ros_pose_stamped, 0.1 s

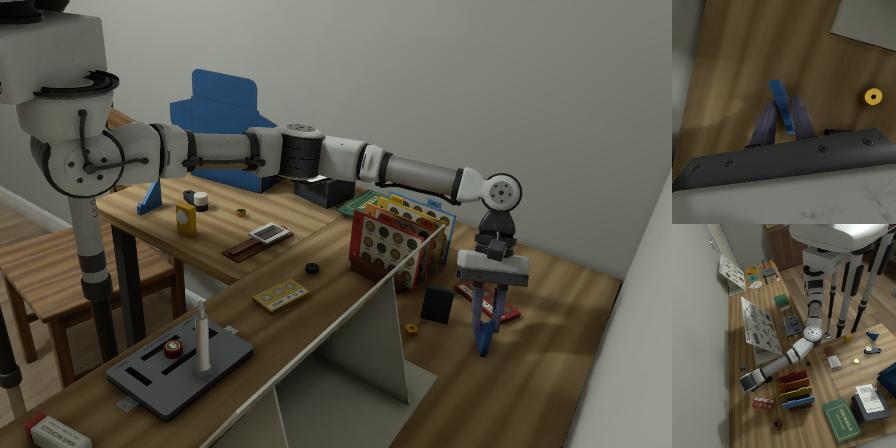R 880 120 47, 6 -44 -90, -99 -13 0, 22. Base. Camera 721 -640 606, -13 87 -48, 98 19 9
pose: {position: {x: 0.8796, y: 0.1200, z: 0.0466}, orientation: {x: 0.732, y: -0.643, z: 0.171, w: 0.149}}
gripper: {position: 0.0216}
base: {forward: 0.0000, left: 0.0000, turn_left: 0.000}

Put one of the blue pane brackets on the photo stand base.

pose: {position: {x: 0.8796, y: 0.1182, z: 0.0453}, orientation: {x: 0.731, y: -0.643, z: 0.171, w: 0.149}}
gripper: {position: 0.0000}
base: {forward: -0.0001, left: 0.0000, turn_left: 0.000}
